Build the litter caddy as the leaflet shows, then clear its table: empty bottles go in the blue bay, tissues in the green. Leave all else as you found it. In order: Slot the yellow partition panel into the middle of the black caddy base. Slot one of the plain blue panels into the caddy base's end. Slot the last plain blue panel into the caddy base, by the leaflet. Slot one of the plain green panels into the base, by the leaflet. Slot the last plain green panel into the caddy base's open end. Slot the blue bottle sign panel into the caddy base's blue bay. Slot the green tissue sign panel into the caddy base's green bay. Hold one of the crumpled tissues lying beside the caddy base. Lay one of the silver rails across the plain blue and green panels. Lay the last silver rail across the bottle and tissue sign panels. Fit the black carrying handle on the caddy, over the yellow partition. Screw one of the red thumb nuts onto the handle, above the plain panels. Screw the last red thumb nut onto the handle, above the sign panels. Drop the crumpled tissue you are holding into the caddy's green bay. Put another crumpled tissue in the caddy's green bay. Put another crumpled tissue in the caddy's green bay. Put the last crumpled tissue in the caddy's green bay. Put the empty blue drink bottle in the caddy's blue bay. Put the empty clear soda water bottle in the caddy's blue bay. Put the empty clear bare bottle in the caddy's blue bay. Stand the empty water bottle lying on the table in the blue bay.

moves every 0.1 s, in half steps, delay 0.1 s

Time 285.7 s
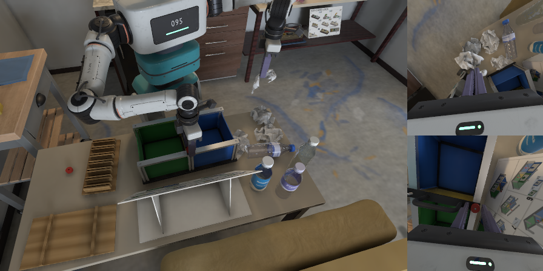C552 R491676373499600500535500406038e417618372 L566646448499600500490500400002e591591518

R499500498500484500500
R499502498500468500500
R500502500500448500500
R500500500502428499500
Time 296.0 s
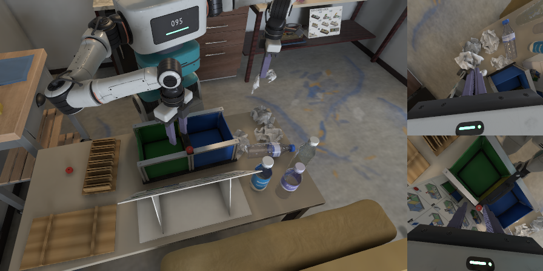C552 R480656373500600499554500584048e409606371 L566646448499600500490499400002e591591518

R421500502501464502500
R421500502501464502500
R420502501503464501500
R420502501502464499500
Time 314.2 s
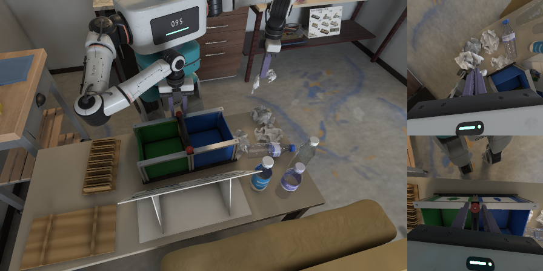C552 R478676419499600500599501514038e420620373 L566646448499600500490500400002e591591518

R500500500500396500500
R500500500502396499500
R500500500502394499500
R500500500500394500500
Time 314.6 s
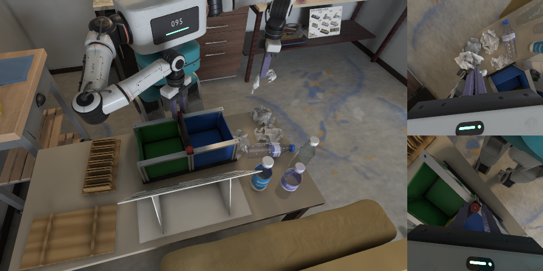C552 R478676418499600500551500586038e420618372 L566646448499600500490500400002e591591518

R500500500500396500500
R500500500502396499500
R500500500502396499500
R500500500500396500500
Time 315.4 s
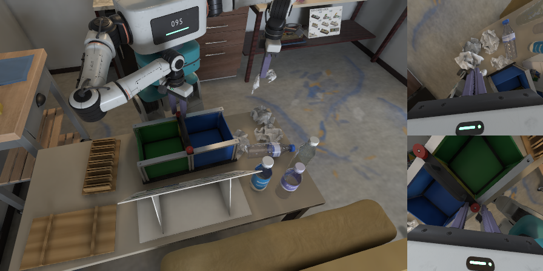C552 R478675419500600500413500549038e420614371 L566646448499600500490500400002e591591518

R500500500503394501500
R500500500502394499500
R500500500500396500500
R500500500500396500500
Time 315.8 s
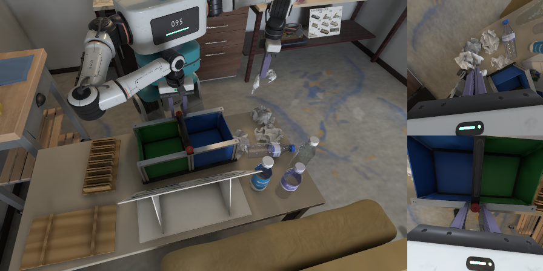C552 R478676419500600501402500481038e420612371 L566646448499600500490500400002e591591518

R500500500500396500500
R499500498500396500500
R500500500500394500500e502488499
R500500500500396500500
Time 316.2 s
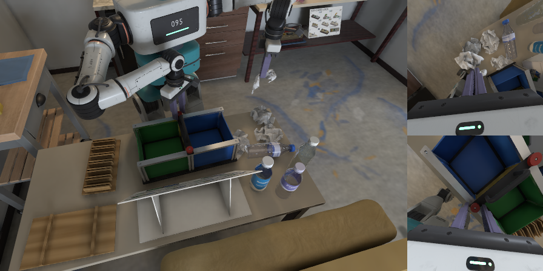C552 R478676418500600500454500411038e420611371 L566646448499600500490500400002e591591518

R500500500500406500500
R500500500500420500500
R500500500500438500500
R500500500500458500500
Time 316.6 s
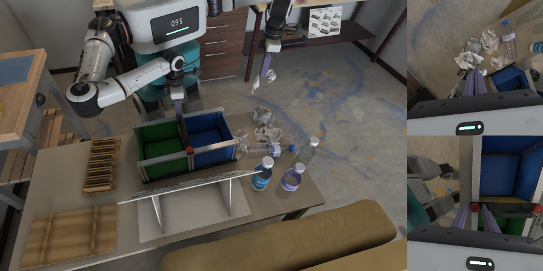C552 R478676418500600500523500403038e420609371 L566646448499600500490500400002e591591518

R500500500500478500500
hold
hold
R500500500500500500462
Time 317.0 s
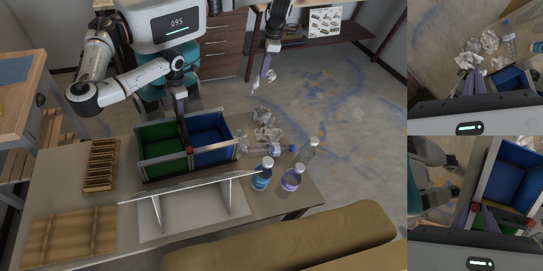C552 R478676419500600500542500409038e420609371 L566646448499600500490500400002e591591518

hold
hold
hold
R500500500
hold
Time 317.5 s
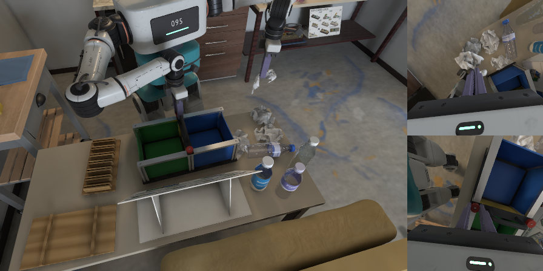C552 R478676418500600500542500409025e420609371 L566646448499600500490500400002e591591518

R500500500500504500500
R500500500500516500500
R500500500500532500500
R500500500500554500500
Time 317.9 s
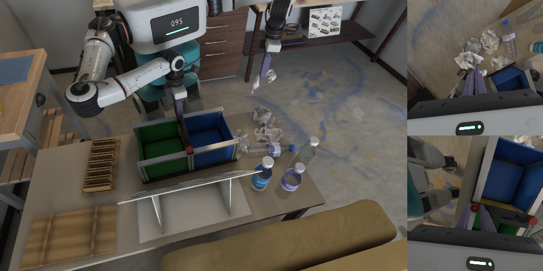C552 R478676418500600500534500406025e420609371 L566646448499600500490500400002e591591518

R500500500500572500500
R500500500500588500500e500500500
R500500500500600500500
R500500500500604500500
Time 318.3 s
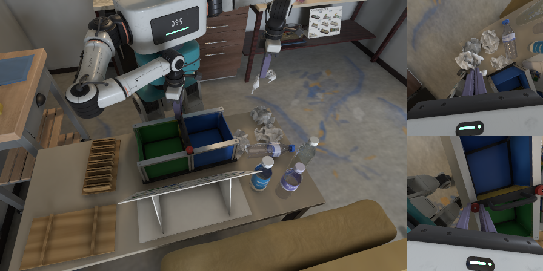C552 R478676418500600500476500403025e420610371 L566646448499600500490500400002e591591518

R500500500500606500500
R500500500500606500500
R500500500498606501500
R500500500498606501500
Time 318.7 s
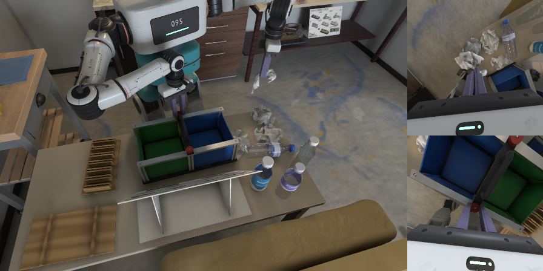C552 R478676418500600500414500450025e420612371 L566646448499600500490500400002e591591518

R500500500500606500500e500500500
R500500500500604500500
R500500500498604501500
R500498500498606501500
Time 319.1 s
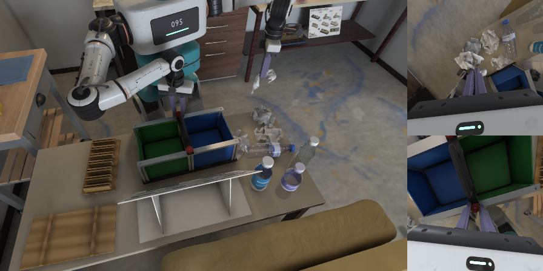C552 R478676418500600500404500527025e419613371 L566646448499600500490500400002e591591518

R500498500500606500500
R500498500500606500500
R500498500498606501500
R500498500498606501500
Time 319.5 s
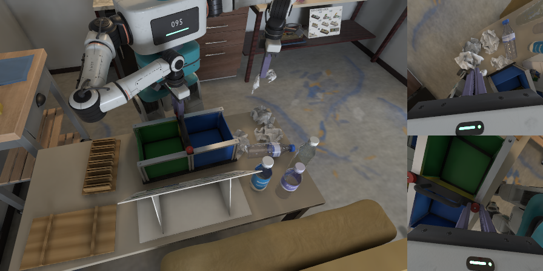C552 R478676418500600500444500583025e419615372 L566646448499600500490500400002e591591518

R500498500500606500500
R500498500498604501500
R500498500498604501500
R500498500500606500500
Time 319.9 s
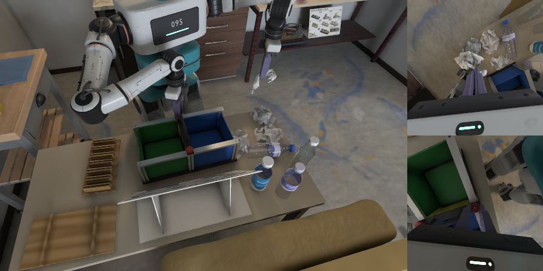C552 R478676418500600500530500595025e420618372 L566646448499600500490500400002e591591518

R500498500498606501500e503504501
R500498500498606501500
R500498500498606501500
R500498500498606501500
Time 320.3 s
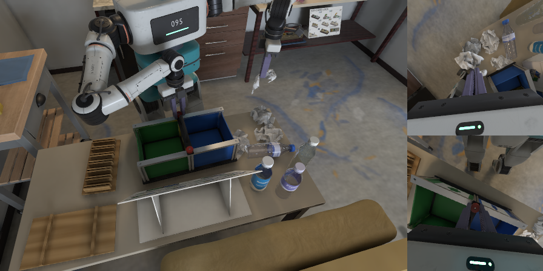C552 R478676418500600500590500544025e419619373 L566646448499600500490500400002e591591518

R500498500498604501500
R500498500498594501500
R500498500500580500500e503500501
R500498500501562502500
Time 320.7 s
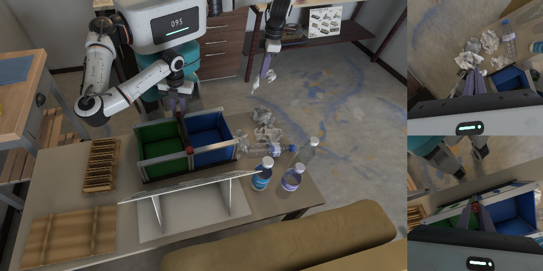C552 R478676418500600500596500472025e419622373 L566646448499600500490500400002e591591518

R500498500501544502500
R500498500500522500500
hold
hold
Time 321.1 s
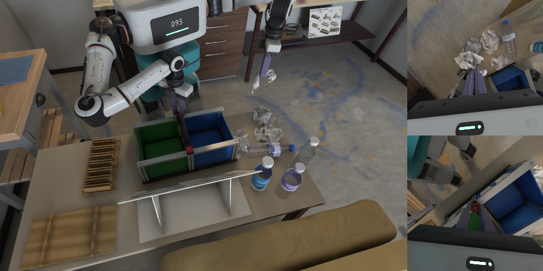C552 R478676418500600500585500447025e419623373 L566646448499600500490500400002e591591518

hold
hold
hold
R500496500
hold
hold
R500496500501500502513
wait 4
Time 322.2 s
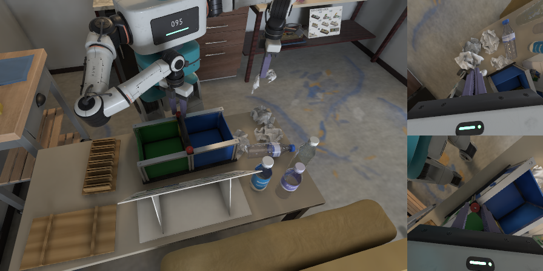C552 R478675418500600500585500447038e420622373 L566646448499600500490500400002e591591518

hold
R500500500500492500500
R500500500500478500500
R500502500500458500500
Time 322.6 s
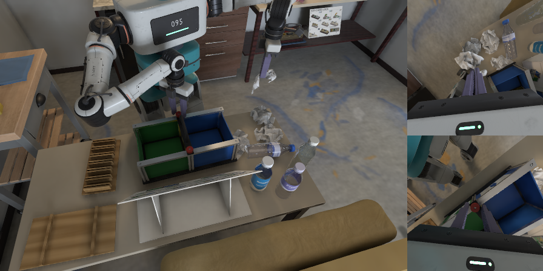C552 R478675418500600501587501451038e420622373 L566646448499600500490500400002e591591518

R500502500500436500500
R500500500500418500500
R500500500500406500500
R501500502502398499500
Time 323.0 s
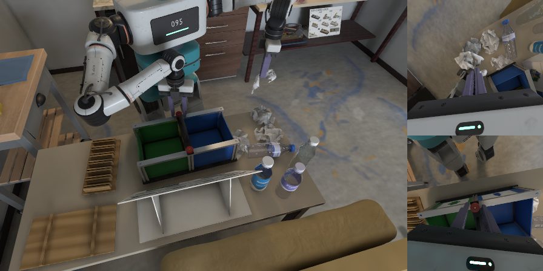C552 R478675418499600500600501502038e420621373 L566646448499600500490500400002e591591518

R500500500502394499500
R500500500500394500500
R500500500500396500500
R500500500502396499500
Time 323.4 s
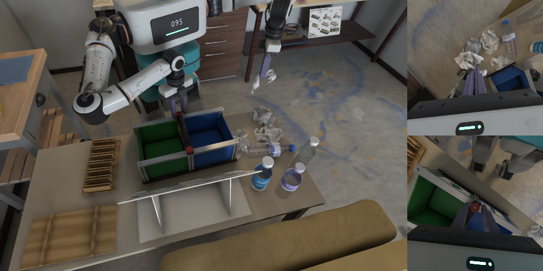C552 R478675418499600500568500573038e420619372 L566646448499600500490500400002e591591518

R500500500502394499500
R500500500500394500500e500480496
R500498500500394500500
R500498500500396500500
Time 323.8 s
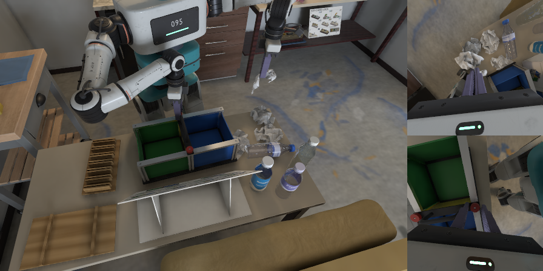C552 R478675418500600500495500600038e420616372 L566646448499600500490500400002e591591518

R500500500502396499500
R500500500502394499500
R500500500500394500500
R500500500500394500500
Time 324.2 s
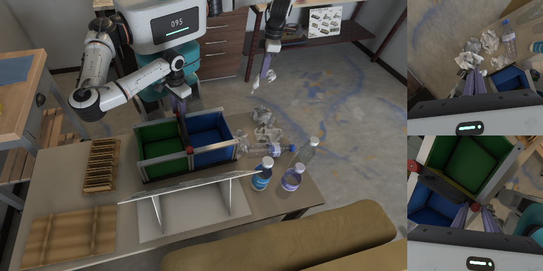C552 R478675418500600500425500566038e420614372 L566646448499600500490500400002e591591518

R500500500501394502500
R499500498501396502500
R500500500500396500500
R500500500502394499500
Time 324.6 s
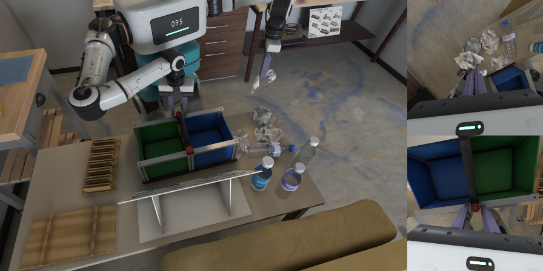C552 R478675418499600500400499502038e420613371 L566646448499600500490500400002e591591518

R500500500502394499500
R500500500500396500500
R500500500500396500500e501484497
R500500500500394500500
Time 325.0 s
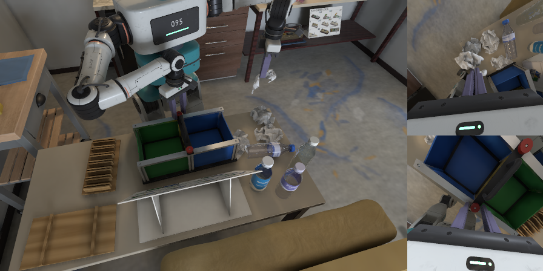C552 R478675419500600500436500423038e420612371 L566646448499600500490500400002e591591518

R500500500500394500500
R500500500500400500500
R500500500500412500500
R500500500500428500500
